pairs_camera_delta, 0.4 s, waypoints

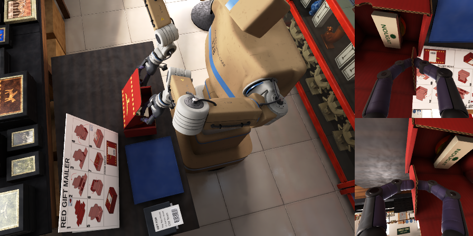R -188 -169 1216, -60 56 57, 29 81 -50, 0, tips 0 -7 129, 0 8 129. L -148 -3 1116, -58 41 70, 24 91 -34, 0, tips 0 6 145, 0 -7 145. Base. Camera 1191, 4 -39 -92

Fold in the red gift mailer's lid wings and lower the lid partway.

R: position x=+8 y=+9 z=+21 rotation rx=-5.5 ry=-2.7 rz=-0.9 thumb thumb_x=+0 thumb_y=+13 thumb_z=-9 index index_x=+0 index_y=-21 index_z=-14 | L: position x=+20 y=+8 z=+27 rotation rx=+5.9 ry=-5.6 rz=+5.6 thumb thumb_x=+0 thumb_y=-24 thumb_z=-15 index index_x=+0 index_y=+34 index_z=-23 | base forward=+0 left=+0 turn_left=+0.0
